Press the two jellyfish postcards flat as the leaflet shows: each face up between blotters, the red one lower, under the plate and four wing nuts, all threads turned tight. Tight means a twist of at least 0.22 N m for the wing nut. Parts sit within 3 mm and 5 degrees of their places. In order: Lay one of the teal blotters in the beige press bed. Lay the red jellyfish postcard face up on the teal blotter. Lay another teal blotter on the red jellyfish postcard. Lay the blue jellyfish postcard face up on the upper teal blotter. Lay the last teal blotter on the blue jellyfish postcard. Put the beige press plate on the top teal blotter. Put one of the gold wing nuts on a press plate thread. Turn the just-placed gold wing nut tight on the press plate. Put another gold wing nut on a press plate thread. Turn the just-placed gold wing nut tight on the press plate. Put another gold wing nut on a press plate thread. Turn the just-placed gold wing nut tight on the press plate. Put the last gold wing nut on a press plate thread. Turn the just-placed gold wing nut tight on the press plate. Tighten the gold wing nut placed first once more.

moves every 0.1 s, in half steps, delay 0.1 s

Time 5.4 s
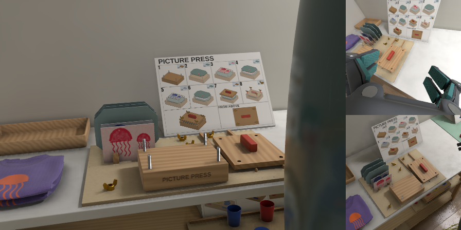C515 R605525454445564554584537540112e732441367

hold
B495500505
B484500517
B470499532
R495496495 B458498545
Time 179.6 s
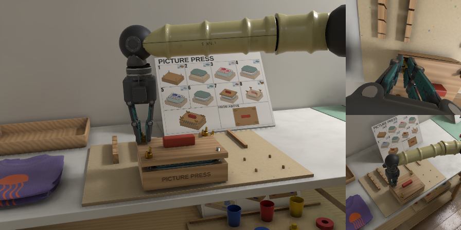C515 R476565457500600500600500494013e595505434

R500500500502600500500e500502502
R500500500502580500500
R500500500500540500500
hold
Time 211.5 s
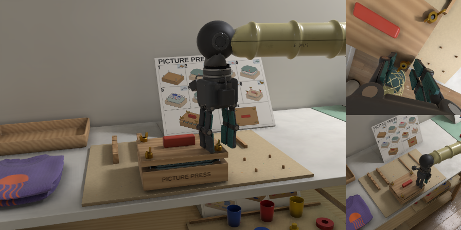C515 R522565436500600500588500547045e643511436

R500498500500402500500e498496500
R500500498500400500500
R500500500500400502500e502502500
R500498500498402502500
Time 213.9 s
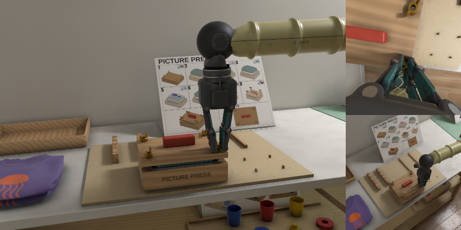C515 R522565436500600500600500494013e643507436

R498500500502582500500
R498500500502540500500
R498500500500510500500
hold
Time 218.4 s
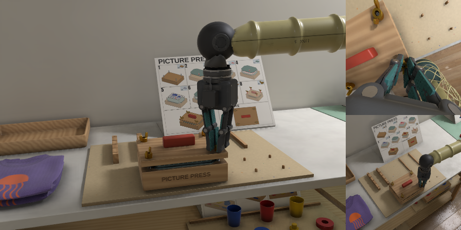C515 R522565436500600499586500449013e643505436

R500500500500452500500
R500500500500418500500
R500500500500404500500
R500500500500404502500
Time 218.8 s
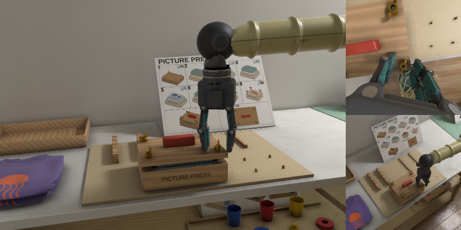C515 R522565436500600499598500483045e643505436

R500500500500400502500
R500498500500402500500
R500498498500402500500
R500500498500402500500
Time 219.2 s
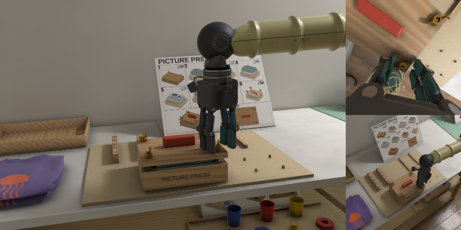C515 R522565436500600500584500554045e643503436

R500500500498402500500
R500500500498400500500
R500500500500402500500
R500500500500402502500
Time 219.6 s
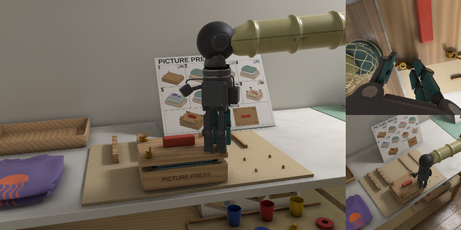C515 R522565436500600500524500597045e642502436

R500500500498402502500
R500500500498412500460
R498500498500444500460
R498498498500476500460
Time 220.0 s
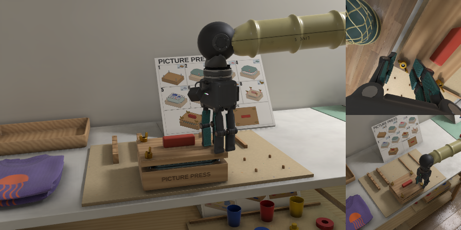C515 R522565436500600499453500588044e643502436

R500498500500500500473
R500498502500522500500
R500498502502560500500
R498498502502590498500
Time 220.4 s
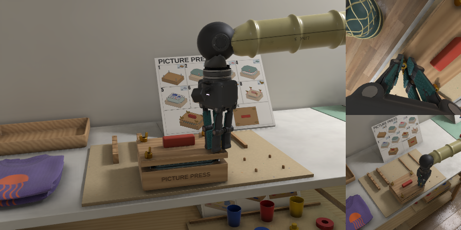C515 R522565436500600499450501586012e643501436

R498498502502604498500
R498498502502606500500
R500498502502604500500
R500498502502606498500
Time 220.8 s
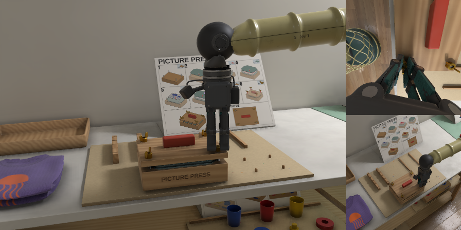C515 R522565436500600499519501598012e642498436

R500498502502606498500
R498498502502604498500e503600505
R498498502502604498500
R501500504502616500500
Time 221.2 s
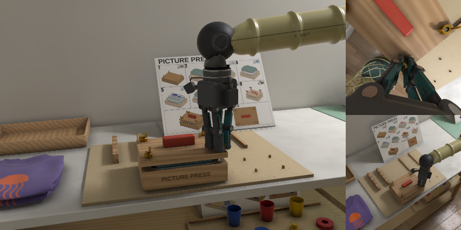C515 R522565435500600499580500560012e642502436

R500500500502600500500
R498498500502578500500
R498498500500548500500
R498498500500522500500
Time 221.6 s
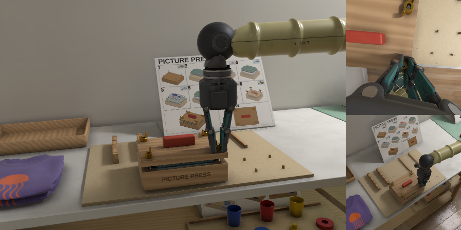C515 R522565436500600500600500492012e643507436

hold
hold
R498498500500504500520
hold
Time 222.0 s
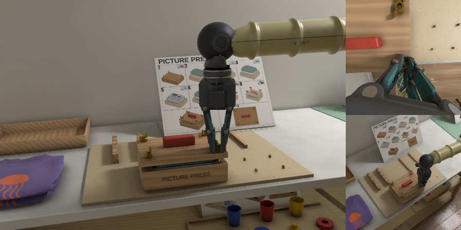C515 R522565436500600500599500484012e643507436

hold
hold
R500492498
R500470498
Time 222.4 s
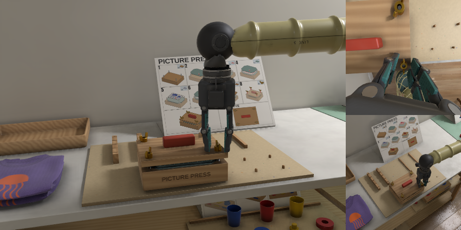C515 R522565436500600499598500482032e643507436

R498450498500496500500e494516501
R489444498500478500500
R479456497500456500500
R466476494500432500500
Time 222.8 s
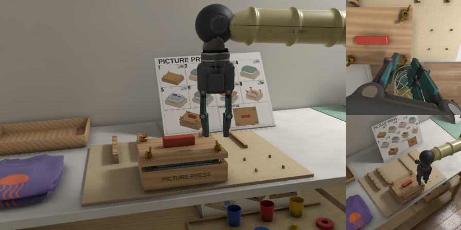C515 R521555436499600500600501494032e642507436

R457492489500416500500e454500504
R455502492500410500500e454506504
R455502492500406500500e456508504
R455500490500406502500e453506502
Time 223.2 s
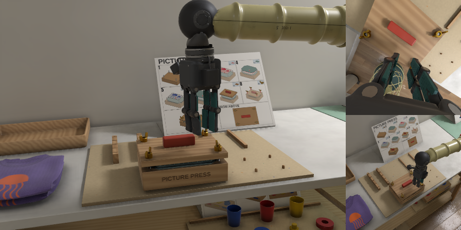C515 R511553434500600499584500555032e633506437

R454504488500406502500e457506502
R455504492500406500500e453504501
R455502492500406500500e457498500
R454502488500406502500e452500499
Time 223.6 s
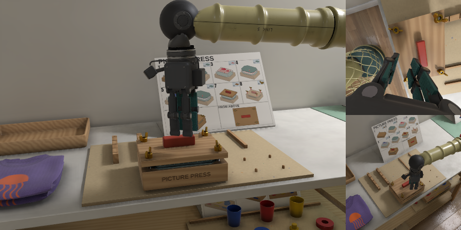C515 R501554432500600500526500597032e622507438

R455500490500406502500e454504498
R455502492498406500500e456502496
R455504490498406500500e454504496
R457502491500410502500e456506496
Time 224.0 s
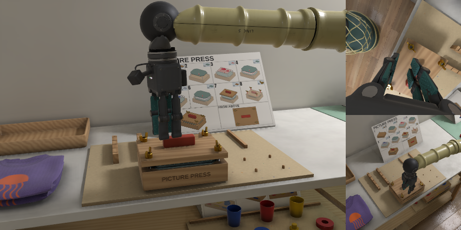C515 R491554430501600499455501589032e612507437

R459500493500418502500
R466502494500432502500
R474504494500446502500
R485516495500468500500
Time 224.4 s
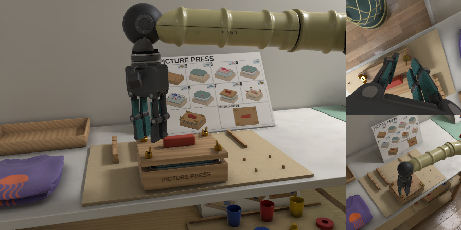C515 R483555428500600500413500549032e603507436

R493524497500486500500
R498518500
R500504500
hold
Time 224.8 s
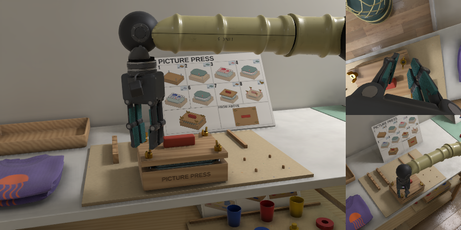C515 R481559428500600499408500540032e601509436

hold
R500514502500498500500
R501528504
R501532504e500520500
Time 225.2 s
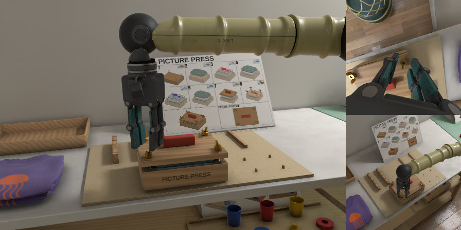C515 R481561428500600499408500539032e601509436

R500526502e500518500
R500514500e502516500
Re500502500
hold
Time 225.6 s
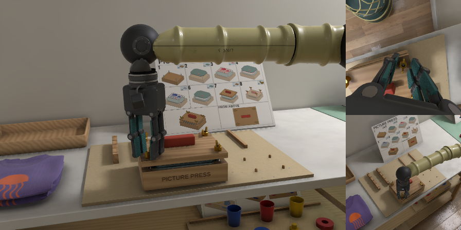C515 R481565429500600499408500539032e602513436

hold
R500498500
R500500498502500500468
hold
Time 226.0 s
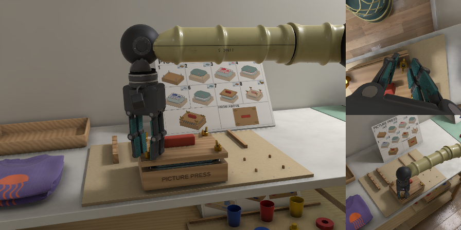C515 R481565428500600500408500539032e602513436

R500500500
hold
hold
hold
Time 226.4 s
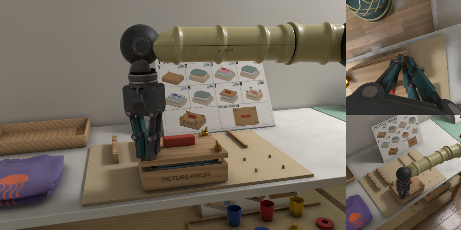C515 R481565428500600500408500539012e601512436

R500500500500542500500
R500500500500584500500e502510500
R500500500500596500500
R500500500500596500500
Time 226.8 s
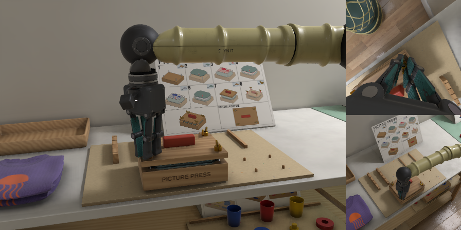C515 R481565428500600500431500573012e602513436

R500500500500596500500
R500500500502598500500e500506500
R500500500502600500500
R500500500502598500500
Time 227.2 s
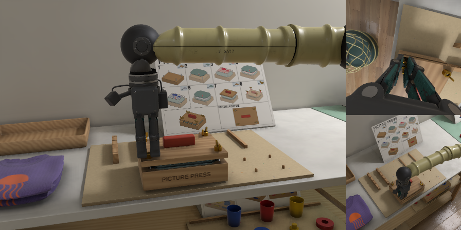C515 R481565428500600500499500600012e602514436

R500500500502596500500e502508500
R500500500502598500500
R500500500500598500500
R500500500500598498500e500502500
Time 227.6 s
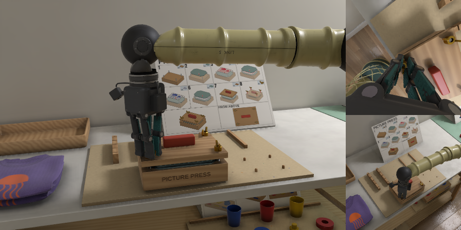C515 R481565428499600500568501574012e602515436

R500500500502598498500
R500500500502598498500e496506499
R500500500500598498500
R500500500500590500500
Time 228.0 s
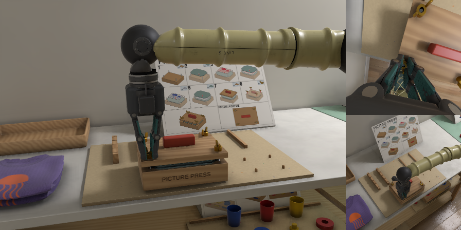C515 R481565428500600500600500509012e602516436

R500500500500576500500e496508499
R500500500500550500500
R500500500500524500500
hold
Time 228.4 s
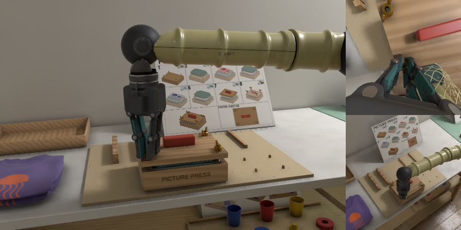C515 R481565428499600500593501463012e602517436

hold
R500500500500504500537
hold
hold
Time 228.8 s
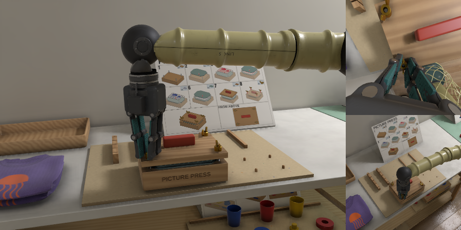C515 R482565428499600500592501462027e602517436

hold
R500496498
R500476498
R502454498502500500500
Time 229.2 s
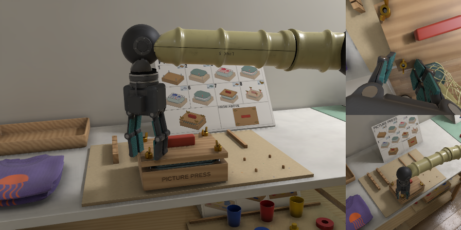C515 R482564428499600500592500461049e602517436

R514436489508500506500
R528430477514500515500e547472510
R545442463520500524500
R555460453525498529500
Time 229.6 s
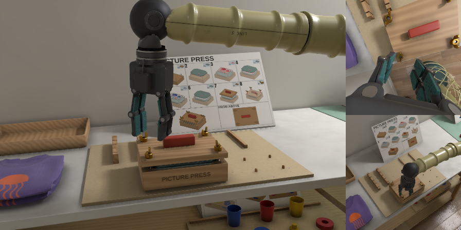C515 R486551425491599508592511461049e607510437

R558464450528500533500e595496505
R558468448526500533500e591504502
R558470450526500531500e584506499
R557468452526500531500
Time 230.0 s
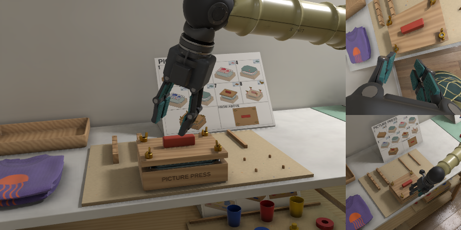C515 R499543414467590528585541467049e627509438

R549472456523500528500
R539478466519500520500
R519488483509500510500
R503498495
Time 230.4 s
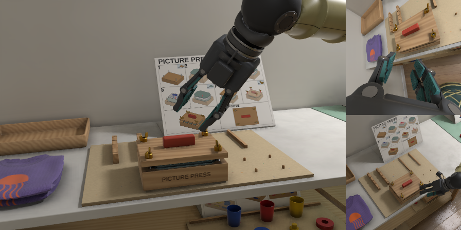C515 R509537405451577542575561476049e642510436

R498502500
hold
hold
hold
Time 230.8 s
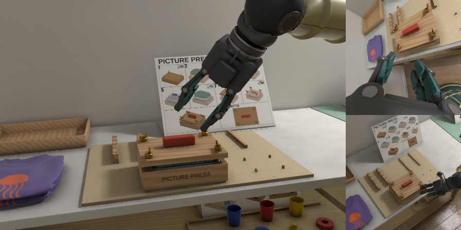C515 R509537405451577542575561475049e643510436

hold
hold
hold
hold
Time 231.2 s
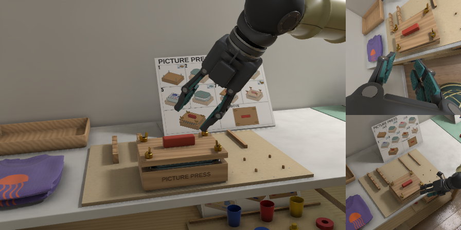C515 R509537405451577542575561475049e643510436

hold
hold
hold
hold
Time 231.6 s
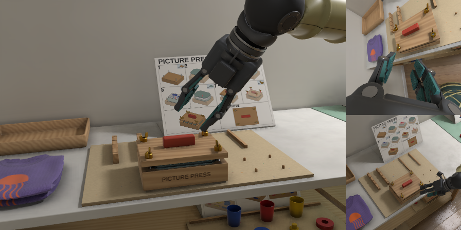C515 R509537405451577542575561475049e643510436

done
